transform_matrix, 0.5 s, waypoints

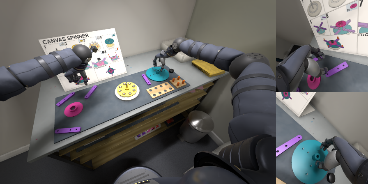R 689 -375 921, 0 0 -100, 96 29 0, 48, tips 15 18 125, 23 81 125, 6 81 125, -10 41 66, -21 39 59. L 655 139 953, 0 0 -100, -58 -81 0, 32, tips 15 -23 125, 24 -70 126, 6 -70 125, -10 -40 66, -21 -39 59. Base. Camera 125 -25 1356, 64 -22 -74, -32 -95 0
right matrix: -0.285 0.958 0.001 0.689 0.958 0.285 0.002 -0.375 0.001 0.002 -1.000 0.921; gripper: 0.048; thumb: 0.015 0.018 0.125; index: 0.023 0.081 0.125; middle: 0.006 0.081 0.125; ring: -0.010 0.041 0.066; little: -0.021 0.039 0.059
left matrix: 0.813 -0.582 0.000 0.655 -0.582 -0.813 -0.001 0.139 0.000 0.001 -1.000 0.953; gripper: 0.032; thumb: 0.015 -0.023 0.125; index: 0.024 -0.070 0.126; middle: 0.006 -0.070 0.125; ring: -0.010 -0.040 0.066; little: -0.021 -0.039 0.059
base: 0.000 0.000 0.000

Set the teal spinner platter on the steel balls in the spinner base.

right matrix: -0.285 0.958 0.002 0.690 0.958 0.285 0.002 -0.375 0.001 0.002 -1.000 0.886; gripper: 0.033; thumb: 0.015 0.023 0.124; index: 0.024 0.072 0.125; middle: 0.006 0.073 0.125; ring: -0.010 0.040 0.065; little: -0.021 0.040 0.059
left gripper: 0.033; thumb: 0.015 -0.022 0.125; middle: 0.006 -0.071 0.126
